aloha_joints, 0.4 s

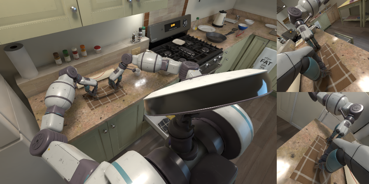R joints 94 44 -78 82 107 -62 -57, 788 -169 983, 7 2 -100, 11 99 2, 0, tips 20 48 154, 31 63 155, 6 62 154. L joints 86 22 -58 67 92 -81 -59, 814 17 985, 1 0 -100, 9 100 0, 0, tips 20 -49 153, 30 -64 155, 4 -59 154. Torso joints 504. Base. Camera 6 254 1796, 54 -46 -71, -62 -79 4
[1.498, 0.387, -1.016, 1.178, 1.602, -1.406, -1.028, 0.00, 0.020, -0.049, 0.153, 0.030, -0.064, 0.155, 0.004, -0.059, 0.154, 1.636, 0.776, -1.363, 1.426, 1.872, -1.075, -0.989, 0.00, 0.020, 0.048, 0.154, 0.031, 0.063, 0.155, 0.006, 0.062, 0.154, 0.504, 0.000, 0.000, 0.000]

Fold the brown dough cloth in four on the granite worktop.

[1.449, 0.430, -1.020, 1.283, 1.590, -1.378, -0.984, 0.00, 0.026, -0.085, 0.137, 0.028, -0.040, 0.143, 0.007, -0.049, 0.148, 1.608, 0.824, -1.379, 1.517, 1.852, -1.028, -0.958, 0.00, 0.023, 0.066, 0.148, 0.029, 0.050, 0.150, 0.006, 0.059, 0.152, 0.503, 0.000, 0.000, 0.000]
